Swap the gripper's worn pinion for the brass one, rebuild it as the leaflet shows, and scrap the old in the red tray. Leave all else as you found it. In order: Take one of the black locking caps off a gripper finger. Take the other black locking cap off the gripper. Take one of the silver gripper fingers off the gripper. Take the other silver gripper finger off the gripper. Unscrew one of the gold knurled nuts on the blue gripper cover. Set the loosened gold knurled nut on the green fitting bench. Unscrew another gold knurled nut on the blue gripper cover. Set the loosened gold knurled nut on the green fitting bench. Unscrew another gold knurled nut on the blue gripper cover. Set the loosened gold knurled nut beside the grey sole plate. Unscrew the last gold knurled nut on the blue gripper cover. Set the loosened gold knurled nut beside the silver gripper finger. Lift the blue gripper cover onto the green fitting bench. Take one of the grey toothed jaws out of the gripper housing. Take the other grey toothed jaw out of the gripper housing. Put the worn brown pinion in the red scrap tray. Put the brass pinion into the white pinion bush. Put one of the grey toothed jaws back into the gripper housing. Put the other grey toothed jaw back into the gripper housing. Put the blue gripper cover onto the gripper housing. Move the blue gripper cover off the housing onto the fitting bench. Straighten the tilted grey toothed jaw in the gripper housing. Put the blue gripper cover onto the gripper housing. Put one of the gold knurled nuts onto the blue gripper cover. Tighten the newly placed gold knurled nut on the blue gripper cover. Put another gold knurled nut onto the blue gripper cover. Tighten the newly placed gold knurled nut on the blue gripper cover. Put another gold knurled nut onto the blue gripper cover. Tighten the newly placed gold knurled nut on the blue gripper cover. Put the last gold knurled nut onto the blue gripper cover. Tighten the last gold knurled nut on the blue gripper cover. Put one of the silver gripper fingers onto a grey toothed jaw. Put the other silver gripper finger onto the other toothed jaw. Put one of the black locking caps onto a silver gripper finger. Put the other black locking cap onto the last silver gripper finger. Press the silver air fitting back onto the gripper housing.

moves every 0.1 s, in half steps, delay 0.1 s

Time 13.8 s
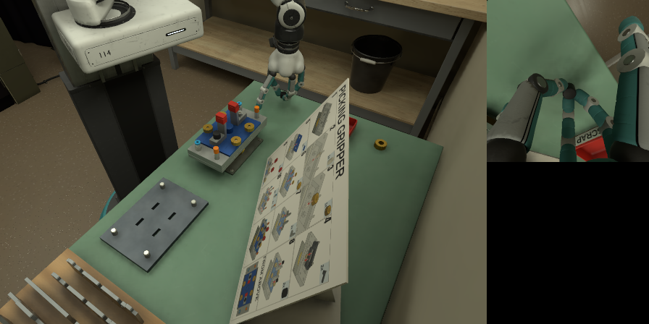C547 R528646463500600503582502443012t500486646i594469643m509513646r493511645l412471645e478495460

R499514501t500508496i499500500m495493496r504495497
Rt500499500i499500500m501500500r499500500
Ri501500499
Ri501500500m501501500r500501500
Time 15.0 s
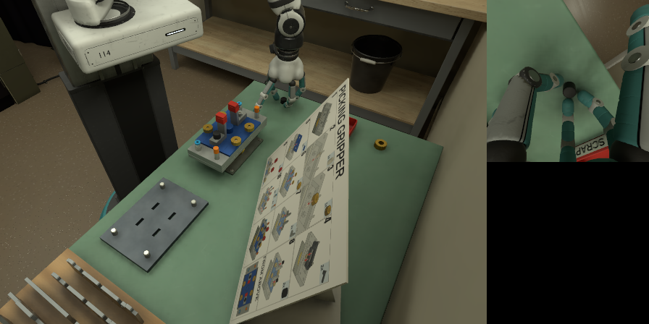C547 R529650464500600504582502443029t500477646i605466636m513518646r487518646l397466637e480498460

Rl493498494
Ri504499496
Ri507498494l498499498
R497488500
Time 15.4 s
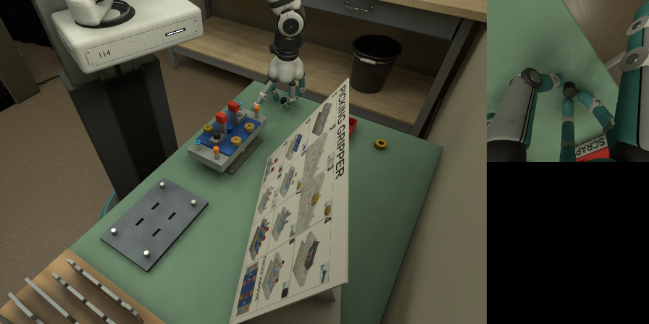C547 R529650464500600504582502443029t500477647i607465634m514518647r487518646l389464631e480498460

R497474500
R493452493i503499497
R487430485
R485426483
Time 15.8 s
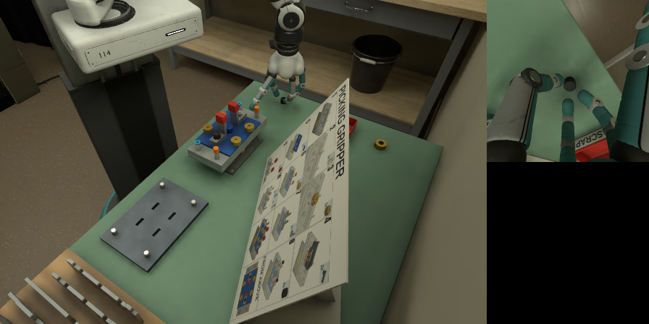C547 R529647463500600504582502443029t500477647i612464630m514518647r487518646l387463629e476494460

R484436485
R496494499
R512564517
R507540510
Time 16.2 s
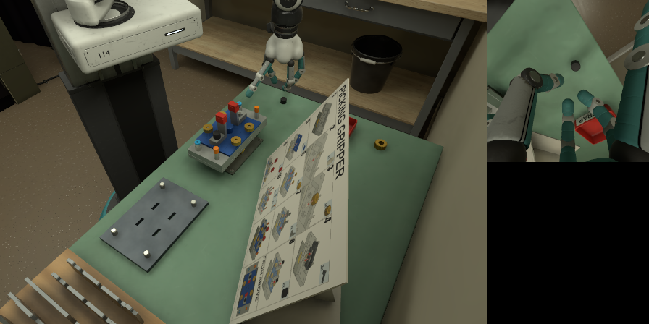C547 R526634460501600504582502443029t500477647i612464630m514518647r487518646l387463629e469487459

R487452482500498500500
R465396461
R457390452499498499500
R453404442
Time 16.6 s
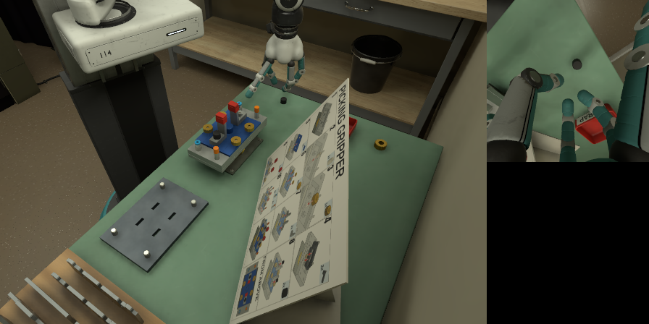C547 R525629458500600504583502444029t500477647i611464631m514518647r487518646l387463629e464484457

R444422431499498501500
R437448418499498501500
R428476407499498501500
R423494403497496503500
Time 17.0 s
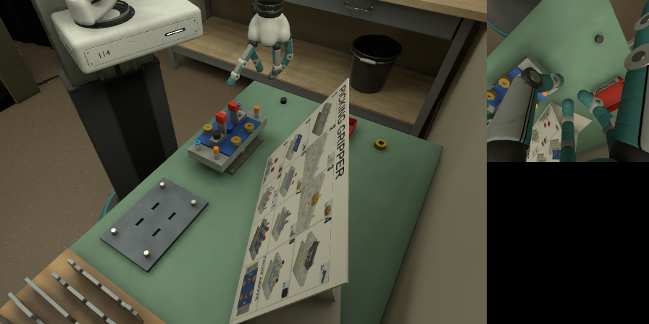C547 R513612443501600503584501445029t500477647i611464631m514518647r487518646l387463629e445474453

R423504403496496502500
R423508403
R422512405497498500500
R431512413497496500500
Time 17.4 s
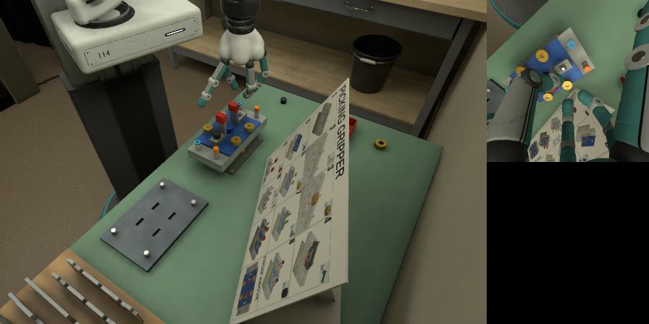C547 R496613421500600502585501447029t500477647i611464631m514518647r487518646l387463629e437472448

R438510425
R456508445496498502500
R471506464
R482504481
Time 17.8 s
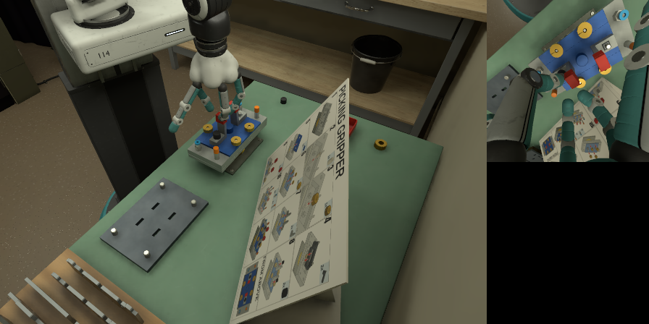C547 R485615406501600501586500449029t500477647i611464631m514518647r487518646l387463629e434472443

hold
hold
hold
R497512500
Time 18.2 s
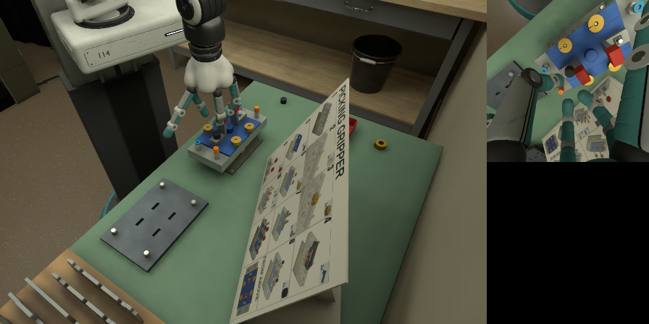C547 R482616402500600500586500449029t500477647i611464631m514518647r487518646l387463629e434472442

R497528500
R497538500
R497534500
R497508500
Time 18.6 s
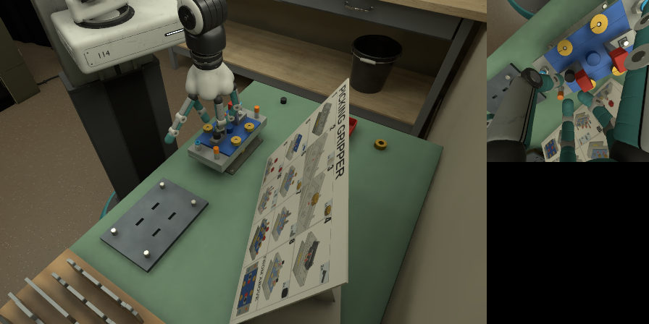C547 R482621402500600500586500449029t500477647i611464631m514518647r487518646l387463629e438474439

R497484500
R497498503
R497526503
R500536503
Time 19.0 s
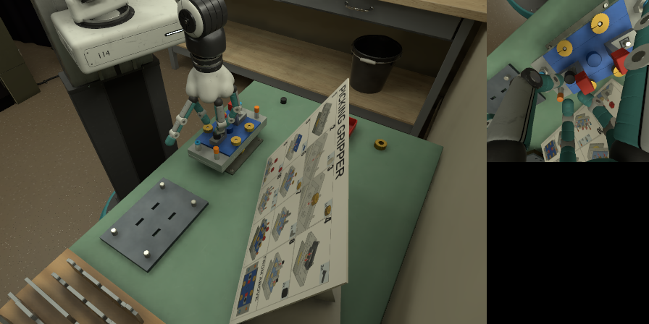C547 R482622403500600500586500449029t500477647i611464631m514518647r487518646l387463629e439474438

R502530504
R500520503
R499514501t500502500m499498500r501499500
Rt500505500m497496500r502496500
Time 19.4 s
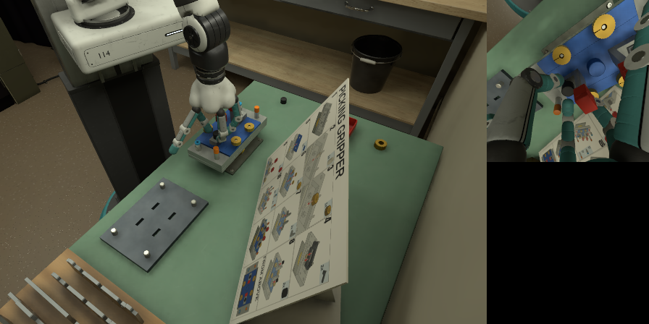C547 R483629403500600500586500449029t500477647i611464631m514518647r487518646l387463629e444477434

Rt500505500
R497498500t500505500m496496500r503496500
Rt500505500m496495500r503496500
Rt500505500r503496500
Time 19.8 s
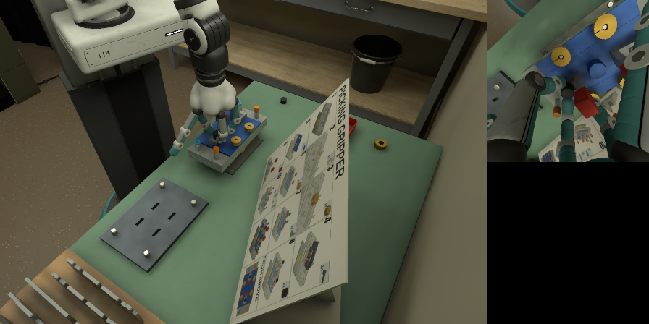C547 R483630403500600500586500449020t500482647i611464631m511515647r489515647l387463629e445478434

Rt500500499m496495500r503496500
Rt500505497i501499499m497496497r502497498
Rt500514492i499500501m493490493r506492494l503501503
Rt500522487i496501504m489485488r510487489l506502505
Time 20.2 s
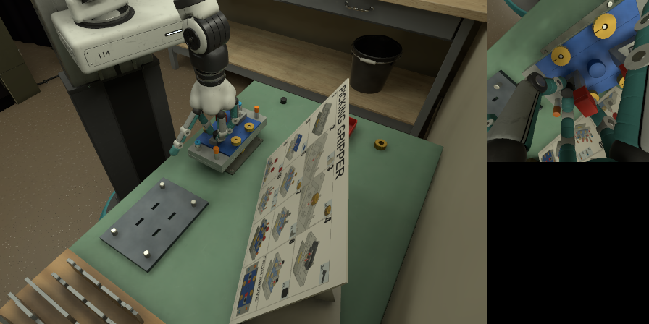C547 R483630403500600500586500449015t500483647i611464631m509512648r491512647l387463629e445478434

Rt500523486i493502506m488484488r511485489l506502505
Ri493502506m488484487l506502505
Ri494502505r510486489l506502505
Ri495502504l506502505
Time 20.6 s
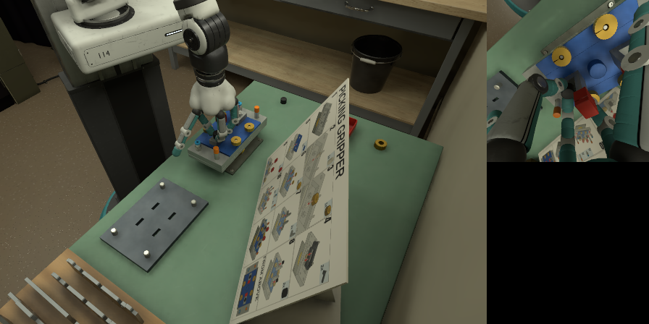C547 R482630403500600500586500449012t500486646i606465635m509512647r492511646l393465634e445478434

Rt500521487i496502503l506502504
Ri497501502l506502504
R499492501
R497488500i498501501r511487490l506502503
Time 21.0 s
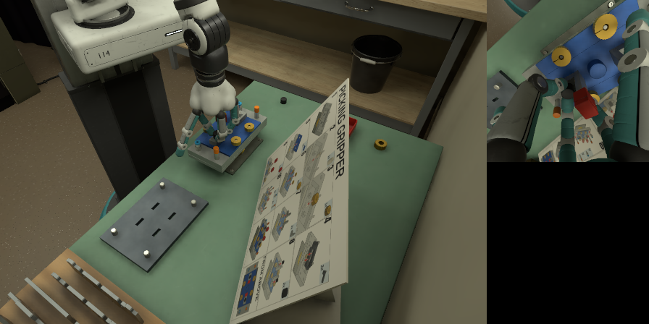C547 R483630403500600500586500449012t500485647i600468640m508512647r491511646l401468640e445478433

R497484500t500521486i497501502
R496484502
R496486499i496501502l505502502
R494482495
